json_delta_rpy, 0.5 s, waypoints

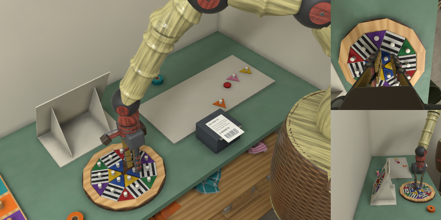R 574 264 50, 1 0 -100, -92 40 -1, 24. Camera -24 866 1066, 44 -58 -68, -82 -57 -5

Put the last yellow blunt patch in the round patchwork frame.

{"arm": {"position": {"x": 5.7, "y": -84.4, "z": 32.2}, "rotation": {"roll": 0.2, "pitch": 0.5, "yaw": 9.4}}}
